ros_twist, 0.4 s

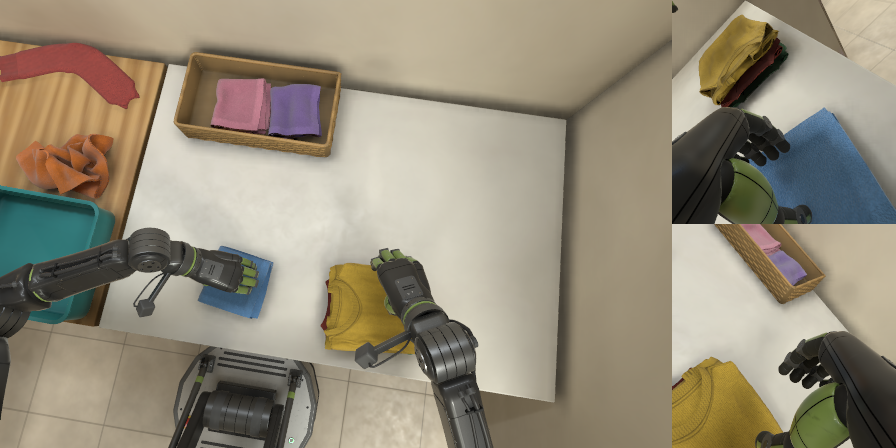R 480 -352 187, -4 6 -100, 91 40 -1, 60, tips 15 9 124, 21 84 125, 4 85 125, -12 85 122, -28 87 110. L 443 -30 50, -1 -2 -100, 14 99 -2, 56, tips 15 -11 124, 21 -82 125, 4 -82 125, -12 -83 122, -27 -85 109. Base. Camera 449 -267 897, 19 3 -98, 16 -99 0

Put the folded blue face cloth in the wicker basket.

right_twist: {linear: {x: 0.000, y: 0.000, z: 0.000}, angular: {x: 0.00, y: 0.00, z: 0.00}}
right_gripper: {position: 0.060}
right_thumb: {thumb_x: 0.000, thumb_y: 0.000, thumb_z: 0.000}
right_index: {index_x: 0.000, index_y: 0.000, index_z: 0.000}
right_middle: {middle_x: 0.000, middle_y: 0.000, middle_z: 0.000}
right_ring: {ring_x: 0.000, ring_y: 0.000, ring_z: 0.000}
right_little: {little_x: 0.000, little_y: 0.000, little_z: 0.000}
left_twist: {linear: {x: -0.002, y: 0.002, z: -0.049}, angular: {x: 0.00, y: 0.00, z: 0.00}}
left_gripper: {position: 0.056}
left_thumb: {thumb_x: 0.000, thumb_y: 0.000, thumb_z: 0.000}
left_index: {index_x: 0.000, index_y: 0.000, index_z: 0.000}
left_middle: {middle_x: 0.000, middle_y: 0.000, middle_z: 0.000}
left_ring: {ring_x: 0.000, ring_y: 0.000, ring_z: 0.000}
left_little: {little_x: 0.000, little_y: 0.000, little_z: 0.000}
cmd_vel: {linear: {x: 0.000, y: 0.000}, angular: {z: 0.000}}
